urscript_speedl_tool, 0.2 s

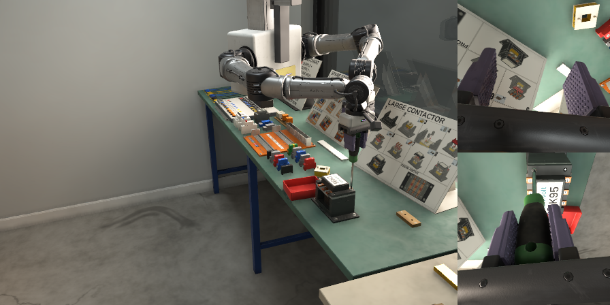R 355 508 1157, -1 100 0, -90 -1 -43, 31. L 421 504 1369, -4 100 -4, -72 0 69, 75. Base. Camera 763, -3 40 92, 100 7 0

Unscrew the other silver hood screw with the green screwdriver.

speedl(in_tool([-0.001, 0.003, -0.013, 0.00, 0.00, 0.00]), a=5) # right
rq_move(255) # right
speedl(in_tool([0.000, 0.000, 0.000, 0.00, 0.00, 0.00]), a=5) # left
rq_move(52) # left
set_base([0.000, 0.000, 0.00])
